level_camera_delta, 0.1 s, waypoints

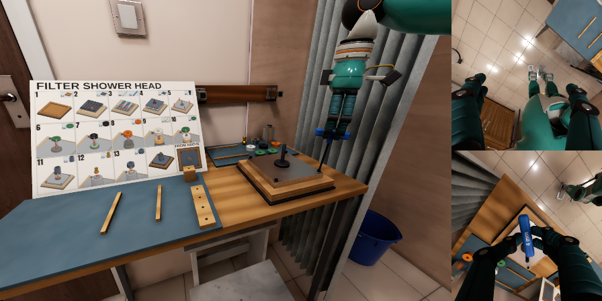R 251 101 372, -2 100 1, -43 0 -90, 10, tips 0 -13 145, 12 13 146, -12 15 146. L -298 -136 -91, 0 100 0, 62 0 78, 126, tips 0 75 145, 12 -74 147, -12 -74 147. Base. Head -52 22. Camera 253, 0 37 93, 100 0 0

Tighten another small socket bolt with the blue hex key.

R498500498499552500490t500518492i500488495m500481492 L500500500500500500500 B500500500 E504500
